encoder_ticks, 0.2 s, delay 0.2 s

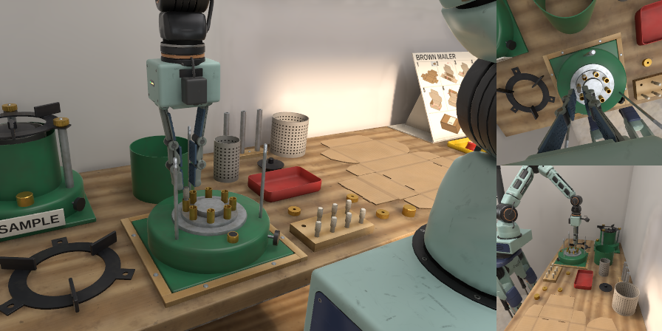R joints -59 33 -49 113 33 49 -8, 445 142 130, 0 -1 -100, 0 -100 1, 17. Torso joints 407. Base. Camera -112 361 398, 79 -48 -39, -50 -87 5
1380,2429,1488,3337,2420,2603,1955,17,407,0,0,2048

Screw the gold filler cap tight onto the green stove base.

1410,2370,1459,3354,2361,2626,1910,44,407,0,0,2048
